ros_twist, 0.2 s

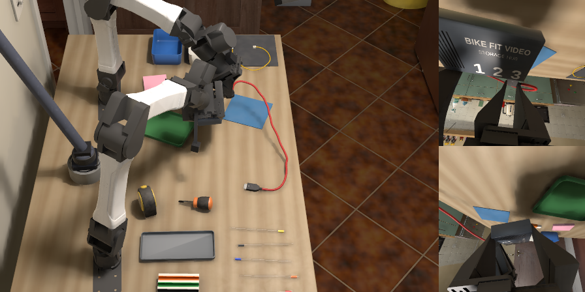R 354 85 948, 29 60 -74, -96 17 -24, 70. L 419 167 972, 61 -8 -79, 19 98 4, 20. Camera 224 -1204 2232, 8 67 -73, 99 -11 2

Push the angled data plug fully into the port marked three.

right_twist: {linear: {x: 0.000, y: 0.000, z: 0.000}, angular: {x: 0.00, y: 0.00, z: 0.00}}
right_gripper: {position: 0.060}
left_twist: {linear: {x: 0.006, y: -0.003, z: 0.003}, angular: {x: -0.02, y: -0.03, z: 0.01}}
left_gripper: {position: 0.010}
